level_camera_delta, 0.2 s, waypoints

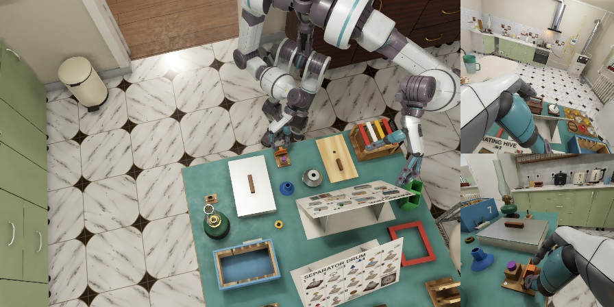R 140 1614 728, 11 81 -57, -98 -2 -21, 9, tips 29 34 153, 30 82 155, 8 43 95. L 430 1101 422, -60 70 -39, -54 0 84, 119, tips 21 14 152, 30 -130 154, 6 -130 154. Base. Camera 1661, -6 92 39, 100 7 0

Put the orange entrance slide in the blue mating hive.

R500500500500500500491t500510500i500491500m500500500 L500500500t500500500m500500500 B500500500
